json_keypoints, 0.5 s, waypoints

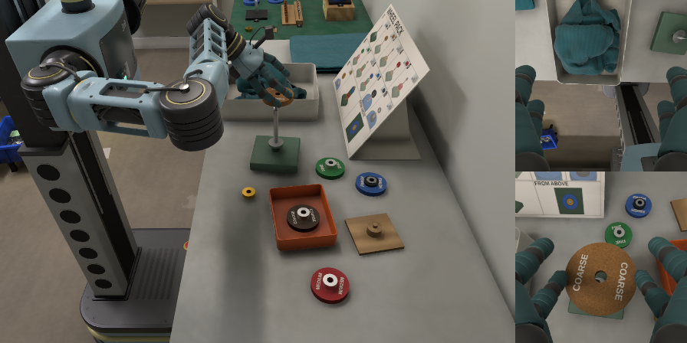R 484 -22 222, 71 0 -70, 0 -100 0, 83, tips 19 -50 131, 19 50 131, -19 41 133, -19 -41 133. L 479 233 397, 0 0 -100, 0 -100 0, 112, tips 19 66 131, 19 -66 131, -19 -66 131, -19 66 131. Base. Camera 456 -877 716, -3 75 -66, 100 1 -3
{"right": {"points": [398.7, -22.2, 306.2, 483.9, 29.3, 221.7, 484.1, -73.8, 222.0], "thumb": [18.6, -49.6, 131.1], "index": [18.6, 49.7, 131.0], "middle": [-18.6, 40.7, 133.3], "ring": [-18.6, -41.3, 133.3]}, "left": {"points": [478.8, 233.3, 516.8, 478.7, 167.5, 396.8, 478.6, 299.2, 396.9], "thumb": [18.6, 66.1, 131.0], "index": [18.6, -66.1, 131.1], "middle": [-18.6, -66.1, 131.1], "ring": [-18.6, 66.1, 131.0]}, "base": [0.0, 0.0, 0.000]}

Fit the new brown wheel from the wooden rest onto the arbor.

{"right": {"points": [393.0, -14.2, 292.4, 478.1, 36.9, 207.5, 477.4, -66.1, 207.3], "thumb": [18.6, -49.8, 131.1], "index": [18.6, 49.4, 131.4], "middle": [-18.6, 28.4, 132.8], "ring": [-18.6, -29.4, 133.3]}, "left": {"points": [479.1, 232.6, 516.8, 478.9, 166.8, 396.8, 478.9, 298.5, 396.8]}, "base": [-0.1, -0.1, 0.000]}
